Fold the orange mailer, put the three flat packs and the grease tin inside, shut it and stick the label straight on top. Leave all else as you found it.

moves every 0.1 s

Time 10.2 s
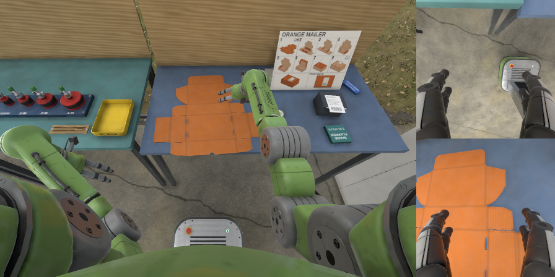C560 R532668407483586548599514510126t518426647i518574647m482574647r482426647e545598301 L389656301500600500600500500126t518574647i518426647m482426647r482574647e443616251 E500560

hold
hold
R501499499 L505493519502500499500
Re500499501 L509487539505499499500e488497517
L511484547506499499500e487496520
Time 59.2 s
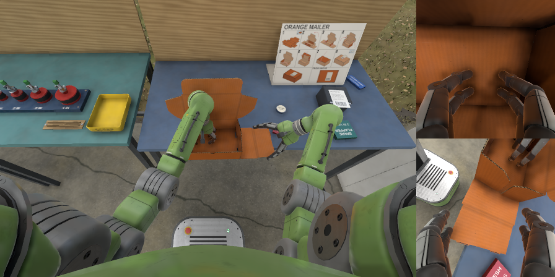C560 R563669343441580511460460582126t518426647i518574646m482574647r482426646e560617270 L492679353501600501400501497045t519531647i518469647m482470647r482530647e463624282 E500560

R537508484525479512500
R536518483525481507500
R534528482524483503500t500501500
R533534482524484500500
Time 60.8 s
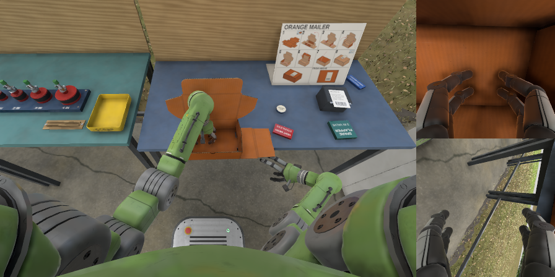C560 R574707328439562550451421537126t518426647i518574646m482574647r482426646e556638254 L492679353501600501400501497045t518530646i518469646m482470647r482530646e463624281 E500560

hold
R500497501t500503500i500497500m500497500r500504500
R499479504500495501500t500505500i500494500m500495500r500506500 Lm500499500
R499461507500490502500r500505500
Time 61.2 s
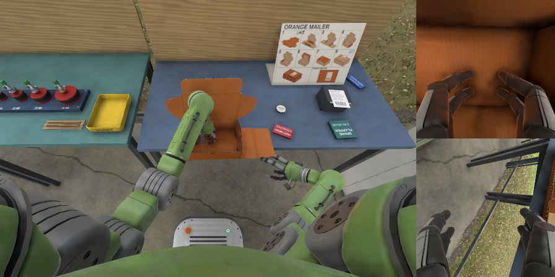C560 R574701329436561547450421535123t518430647i518569647m482569647r482431647e557638254 L492679353500600501400501497045t518530646i518470646m482470647r482531646e462624282 E500560

R500452509500487503500t500504500i500495500m500496500r500505500
R498452509500486504500t500503500i500495500m500496500r500505500
R492458510501484503500t500503500i500495500m500497499r500505500e514489517 Lr500498501e499502498
R485465511501482503500t500503500i500496500m500497500r500505500
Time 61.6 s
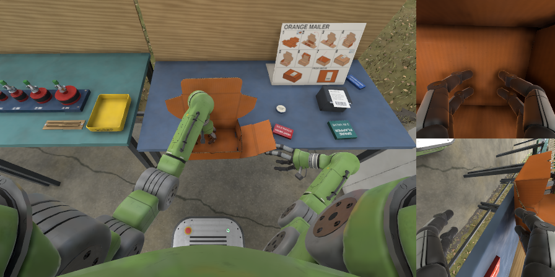C560 R572683332426558533446419523110t518434647i518560647m482564647r482437647e561633259 L492679353500600501400500497045t518530646i518470646m482469647r482531646e462624282 E500560

R481469511500481503500t500503500i500497500m500496500r500505500
R480471510500482503500t500503500i500497500m500496500r500505500
R477474508500484502500t500504500i500497499m500496500r500505500
R474477507500486501500t500504500i500498499m500496500r500505500 Lt500501500
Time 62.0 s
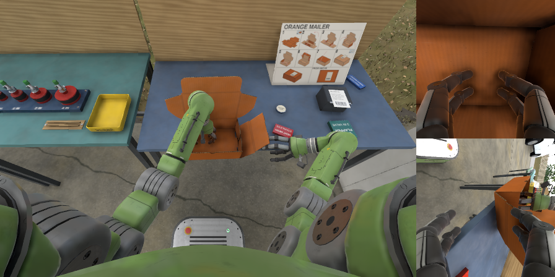C560 R563671335419556514444417509098t518439647i518553647m482560647r482443647e565626267 L492679353500600501400500497045t519530647i518470646m482469647r482531647e462624281 E500560

R473479505500487501500t500504499i500497499m500496499r500505500
R473480505500489501500t500504500i500496500m500496500r500505500e496483510
R471484503500492500500t500504500i500495500m500496500r500505500e492483505 Li500497502e499507498
R470489502500494498500t500504500i500495500m500495500r500505500e489490499 Lt500501501
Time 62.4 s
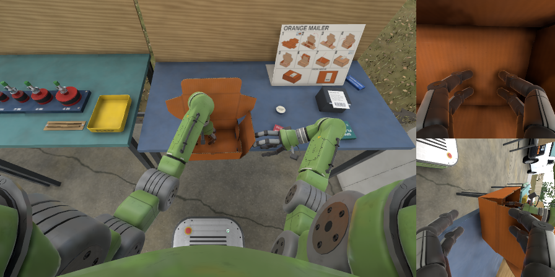C560 R551665336418557502443418501088t518444647i518548647m482553647r482449647e562620270 L492680353500600501400500497045t519531646i518470646m482469647r482531647e462625281 E500560

R469493500500496498500t500504500i500495500r500505500e487499496
R470493501500497498500t500504500i500495500m500495500r500505500
R473497502t500505500i500495500m500495500r500505500 Lt500501500
R478501502500499500500t500505500i500495500m500495500r500505500
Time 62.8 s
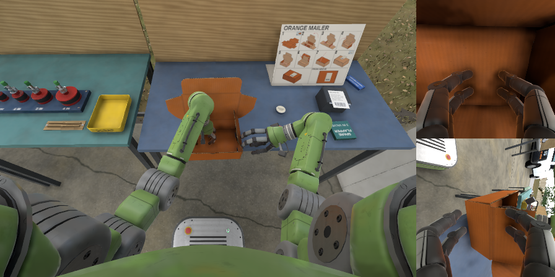C560 R539663337419559499441419499076t518450647i518542646m482545647r482455646e558621268 L492680353500600501400501497045t519530647i518470647m482469647r482530647e462626282 E500560

R480504502t500505500i500495500m500495500r500505500
R481506503500500499500t500504500i500495500m500495500r500505500
R484507503500500496500t500504500i500495500m500495500r500505500
R487508503500501494500t500504500i500495501m500495500r500505500
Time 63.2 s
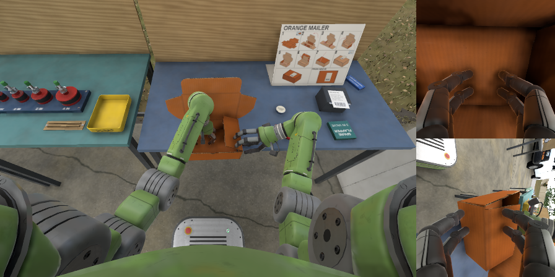C560 R533665338421561498439421498065t518456647i518536646m482540647r482461646e555623267 L492680353501600501400501497045t519531647i518470647m482469647r482531647e462626281 E500560

R489509503500501492500t500505500m500495500r500505500
R490508503500500490500t500505500i500500501m500495500r500505500
R493506503500500485500t500505500i500501500m500495500r500505500
R494505503501501482500t500505500m500499500r500500501
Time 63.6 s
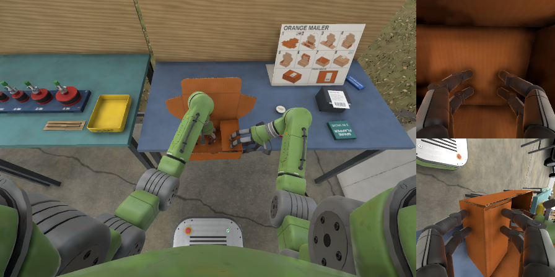C560 R530668339433574498426433498058t518462647i518536647m482535646r482465646e552624266 L492680353501600501400501497045t519531647i518470647m482469647r482531647e462626282 E500560

R494505503501500480500t500505500m500501500r500499500 Li500496501
R495505502501500478500t500505500
R496505503500500478500t500505500 Lr500498500
R497505503500500479500t500506499i500490499m500490499r500510499 Lr500498500
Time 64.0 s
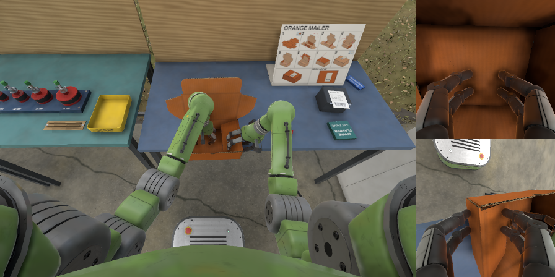C560 R529671340459591499409459498053t518467647i518536646m482536646r482464646e549624265 L492680353501600501400501497045t519530646i518469646m482469647r482530646e463626282 E500560

R498506503501500481500t500504499
R499507502501500482500t500505499i500489499m500488499r500511499
R500506502500500484500t500505499
R500505502500501486500r500505499
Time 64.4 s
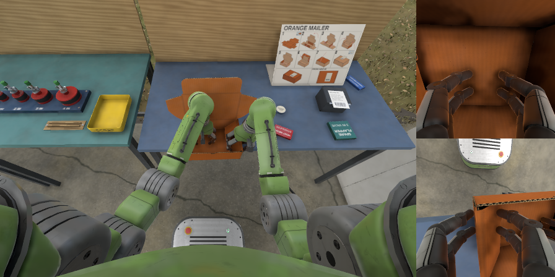C560 R530673340483598500402483498038t518473645i518526646m482526646r482474646e546625265 L492680353501600501400501497045t519530646i518469646m482469647r482530646e463626282 E500560

R501505502500501488500 Lt499502500
R501505502500500489500 Lr500499500
R502504502500500491500t500504500i500494499m500493499r500506499 Li500498502
R502504502500500494500t500504500i500494499 Lt500501501r500499501
